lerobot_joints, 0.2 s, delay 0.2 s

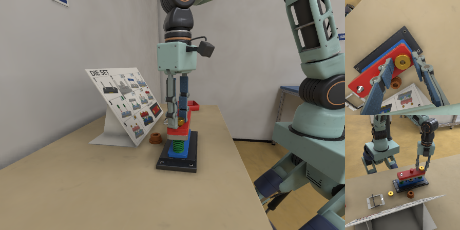R joints 10 22 24 91 -9 69 -129, 522 69 138, 0 0 -100, 58 81 0, 44. Torso joints 253. Base. Camera 565 467 272, -7 -95 -30, -100 7 -1
{"j1.pos": 10.4, "j2.pos": 22.0, "j3.pos": 24.1, "j4.pos": 90.8, "j5.pos": -9.5, "j6.pos": 69.3, "j7.pos": -128.8, "grip.pos": 32, "t1.pos": 253.3, "forward.pos": 0.0, "left.pos": 0.0, "turn_left.pos": 0.0}

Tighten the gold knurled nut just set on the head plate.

{"j1.pos": 13.6, "j2.pos": 22.6, "j3.pos": 28.4, "j4.pos": 90.7, "j5.pos": -11.3, "j6.pos": 69.5, "j7.pos": -151.3, "grip.pos": 3, "t1.pos": 253.3, "forward.pos": 0.0, "left.pos": 0.0, "turn_left.pos": 0.0}
